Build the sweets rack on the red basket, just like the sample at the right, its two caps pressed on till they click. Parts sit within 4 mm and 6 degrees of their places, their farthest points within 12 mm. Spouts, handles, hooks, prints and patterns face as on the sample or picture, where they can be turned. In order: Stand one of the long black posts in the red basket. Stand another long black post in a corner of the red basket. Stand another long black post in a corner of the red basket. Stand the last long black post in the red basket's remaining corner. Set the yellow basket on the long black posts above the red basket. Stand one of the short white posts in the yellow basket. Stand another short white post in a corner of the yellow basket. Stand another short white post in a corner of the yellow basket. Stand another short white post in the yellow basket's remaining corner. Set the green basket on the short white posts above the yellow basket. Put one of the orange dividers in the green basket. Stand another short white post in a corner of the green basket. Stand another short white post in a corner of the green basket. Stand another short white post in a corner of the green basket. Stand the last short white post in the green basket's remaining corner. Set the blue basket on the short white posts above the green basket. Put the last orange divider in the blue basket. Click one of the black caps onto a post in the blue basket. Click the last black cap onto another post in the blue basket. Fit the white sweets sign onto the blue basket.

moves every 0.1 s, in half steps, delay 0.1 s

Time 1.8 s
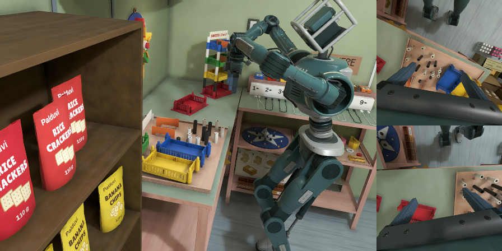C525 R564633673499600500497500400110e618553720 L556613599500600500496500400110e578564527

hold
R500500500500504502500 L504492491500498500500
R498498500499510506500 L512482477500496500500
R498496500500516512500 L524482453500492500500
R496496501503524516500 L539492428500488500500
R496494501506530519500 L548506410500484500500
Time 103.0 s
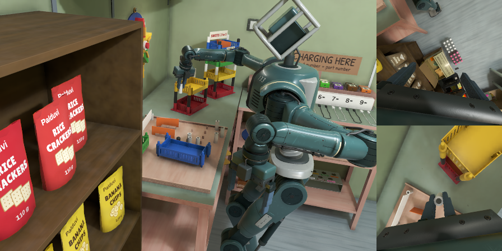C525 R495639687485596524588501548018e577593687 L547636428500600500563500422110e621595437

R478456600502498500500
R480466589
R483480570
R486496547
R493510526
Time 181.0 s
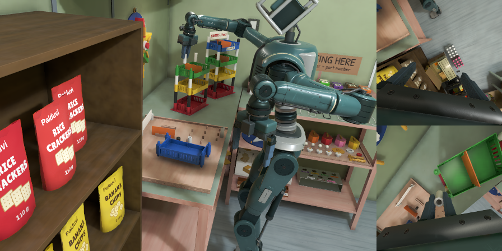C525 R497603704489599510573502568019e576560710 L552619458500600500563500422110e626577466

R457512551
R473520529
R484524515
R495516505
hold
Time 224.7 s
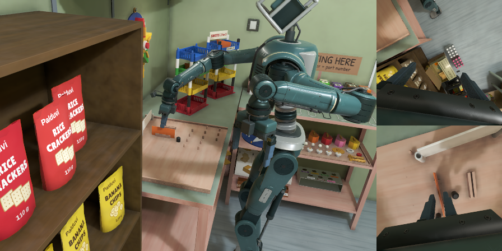C525 R478673616485599503523501597020e540594660 L552619458500600500563500422110e626576466

R500538500
R500528500
R502516500
hold
R500500500
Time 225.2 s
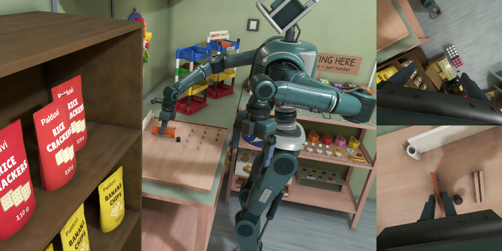C525 R478681616484599503523501597020e541599657 L552619458500600500563500422110e626576466

hold
R500500500500500500480
hold
R500500500
hold
hold
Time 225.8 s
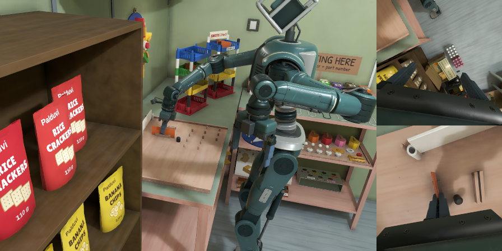C525 R478681616484599503523501597002e541599657 L552619458500600500563500422110e626576466

hold
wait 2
R500476500
R501450504
R506424519500502500500e496446542
R513408536500504500500
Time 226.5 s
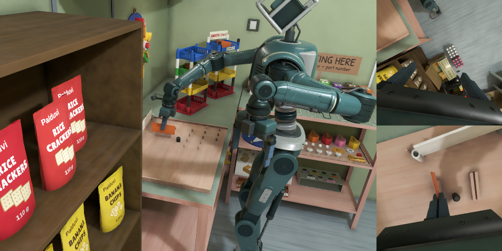C525 R478672617484599503523501597002e541593662 L552619458500600500563500422110e626576466

R515400550500506500500
R518400556500508498500
R519402559
R519404559502506498500
R520402561502506500500
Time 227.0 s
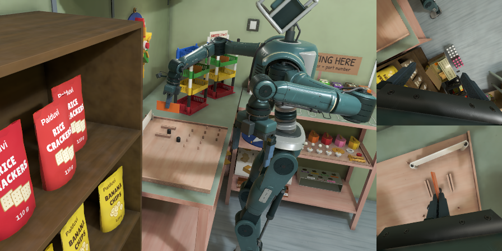C525 R483646632484599504528501596002e545577680 L552619458500600500563500422110e626576466

R519402559500508500500
R519402559500508498500
R517402560500508498500
R519400559500508500500
R519402559500508500500
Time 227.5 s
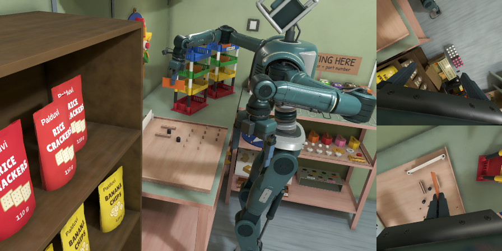C525 R488620648484599505535501594002e554564693 L552619458500600500563500422110e626576466

R519404558500508498500
R520404561502508498500
R520406563502508500500e537458524
R521410567500508500500e539460523
R524418577500508500500
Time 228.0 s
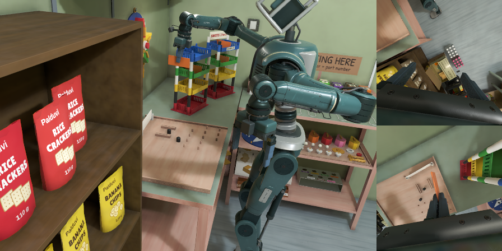C525 R493595664485599506541501591002e564554700 L552619458500600500563500422110e626576466

R528430584500506500500
R530444594500506500500
R531458602500508500500
R532474608502508500500
R535488610502508500500
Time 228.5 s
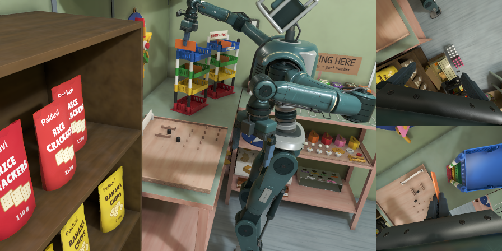C525 R501581689485599507547501588002e577552708 L552619458500600500563500422110e626576466

R537496609500506500500
R537500611500506500500
R535500610500506500500
R534504606502506500500
R528512586
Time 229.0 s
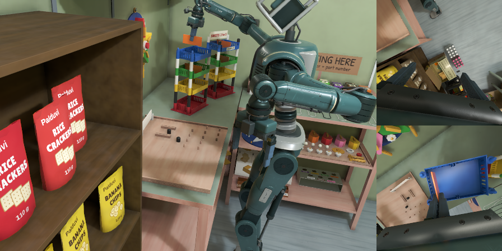C525 R511581718486599508552501585002e588556715 L552619458500600500563500422110e626576466

R522522565500504500500e527508511
R511528539500502500500
R503528514
R500520500
hold
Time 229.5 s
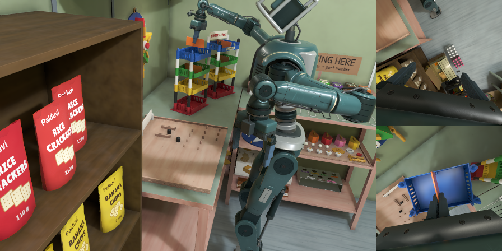C525 R514587727486599508553501585002e592559718 L552619458500600500563500422110e626576466

hold
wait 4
R500504500
R502510500
R502512500
R500510500
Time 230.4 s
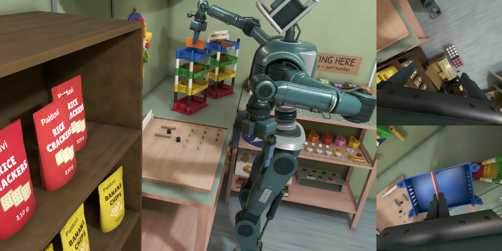C525 R514589727486599508553501585002e593559718 L552619458500600500563500422110e626576466

R500506500
hold
hold
hold
R500502500
R502504498
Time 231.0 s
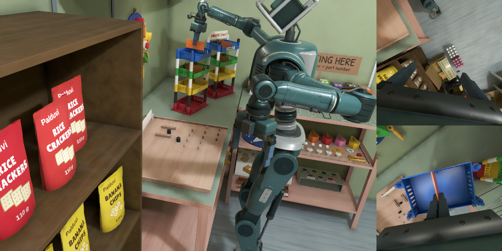C525 R514590727486599508553501585002e593560718 L552619458500600500563500422110e626576466

R502508500
R502510500
R500512500
R500510500
R498510500
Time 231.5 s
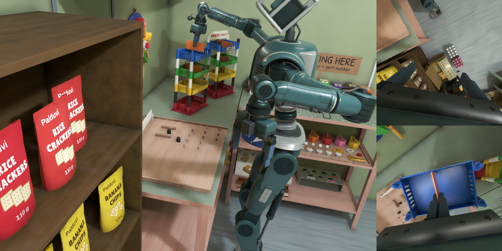C525 R514592727486599508553501585002e594561719 L552619458500600500563500422110e626576466

R496508503
R496510503
R498510502
R498512500
R500512500
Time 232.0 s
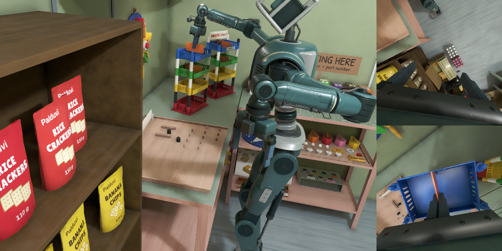C525 R514595727486599508553501585002e593562719 L552619458500600500563500422110e626576466

R500512500
R500512500
R500500500
hold
hold
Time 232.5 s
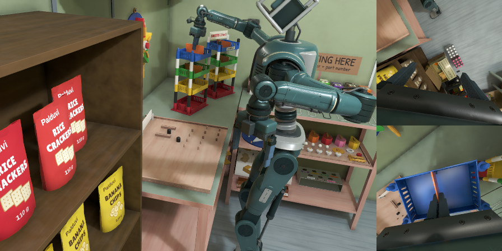C525 R514596727486599508553501585002e594562719 L552619458500600499563500422110e626576466

hold
hold
hold
hold
hold
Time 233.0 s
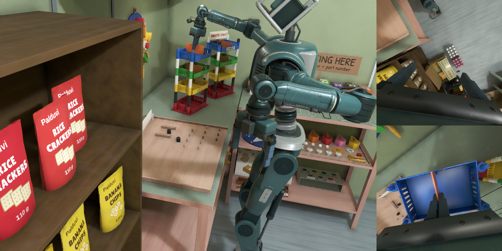C525 R514596727486599508553501585002e594562719 L552619458500600500563500422110e626576466

R498496502
hold
R498502500
R500506500
R500510500
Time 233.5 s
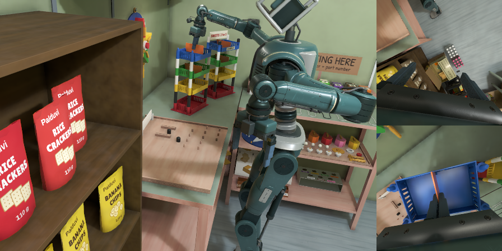C525 R513596727486599508553501585002e593562719 L552619458500600500563500422110e626576466

R500512500
R500512500
R500512502
R500512500
R500512500
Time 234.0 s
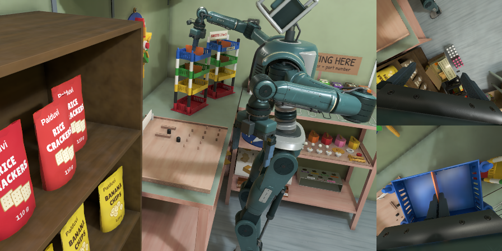C525 R513599727486599508553501585002e594563719 L552619458500600500563500422110e626576466

R500512500
R500512500
R500508500
hold
hold
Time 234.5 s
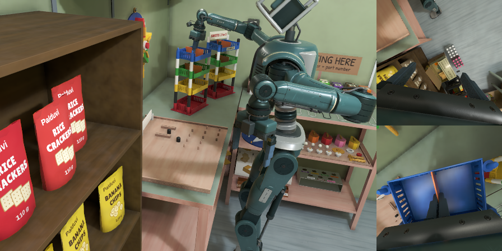C525 R513601727485599508553501585002e594564719 L552619458500600500563500422110e626576466

hold
R500502500500500500518
hold
hold
hold
R500494500
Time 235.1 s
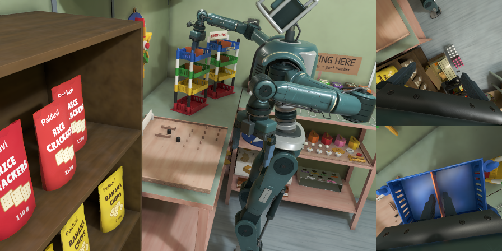C525 R513601728485599508553501585020e595564719 L552619458500600500563500422110e626576466

R500478500
R497458496
R484442481
R470440459500500498500
R451458436
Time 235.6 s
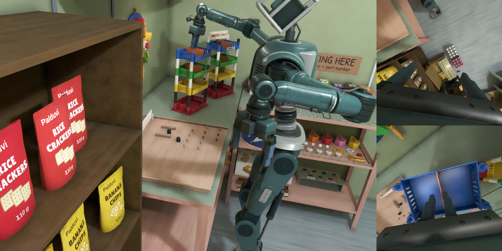C525 R511590724486599508553501585020e590560717 L552619458500600499563500422110e626576466

R440480418497500496500
R437496412
R435500410500500498514e435480457
R437502412500500498500
R441506411497500496500
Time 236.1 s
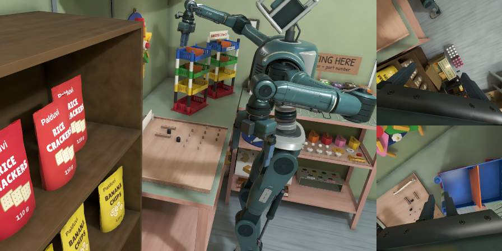C525 R494588701488599507553500585032e572554706 L552619458500600499563500422110e626576466

R445522411
R451534411498500498500
R462548414498500498500
R472560416497500496500
R483572422
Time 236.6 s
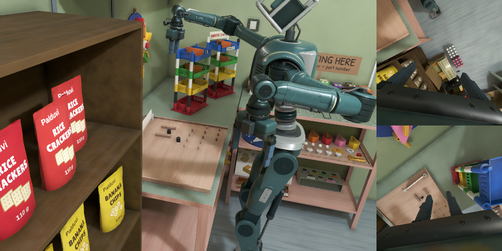C525 R483596680491599505553501585034e560556697 L552619458500600499563500422110e626576466

R493580428498500498500
R500586435498500498500
R505590438497500496500
R507592440497500496500
R507590440
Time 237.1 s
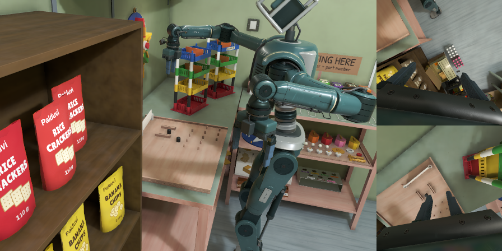C525 R482621660494600503554501584034e553567691 L552619458500600500563500422110e626576466

R505590440498500498500
R505590440497500496500e478534471
R505592438497500496500
R505590438498500498500
R505588440497500496500
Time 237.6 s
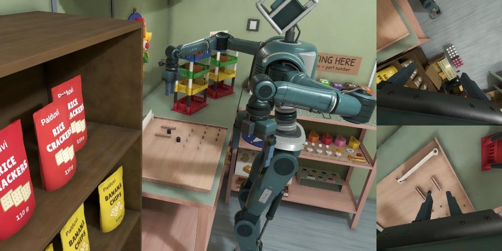C525 R483642645497600501554501584034e548575686 L552619458500600500563500422110e626577466

R507590440
R505592440500500498500
R505590442500500498500
R505578452498498498500
R504560465
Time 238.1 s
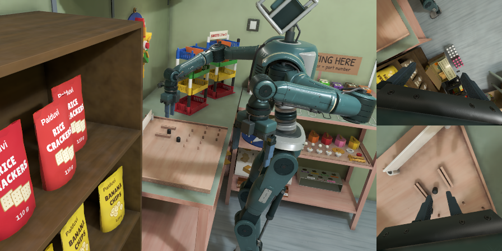C525 R485668629500600500553500585034e543590672 L552619458500600500563500422110e626576466

R500544480
R500530488
R499516494
R502506498
hold
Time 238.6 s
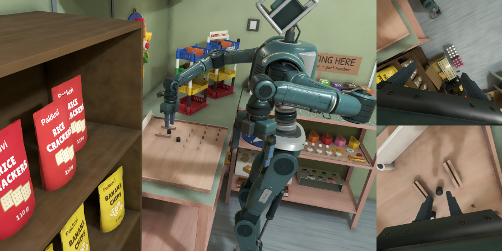C525 R485675625500600499553501585034e542595668 L552619458500600500563500422110e626576466

hold
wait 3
R498516500
R498534498
R500542498502500500500
R500536500
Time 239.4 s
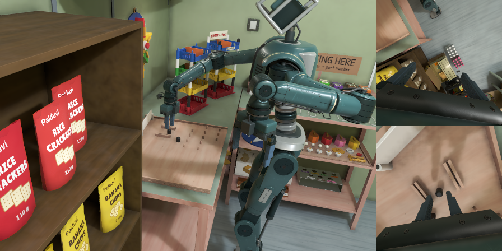C525 R485680625500600499553501585034e543598666 L552619458500600500563500422110e626576466

R500530500
R500524500
R500512500
hold
hold
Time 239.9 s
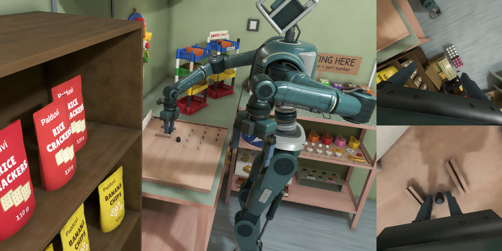C525 R485686625500600500553500585034e543601664 L552619458500600500563500422110e626576466

hold
R500500500500500500473
hold
hold
hold
hold
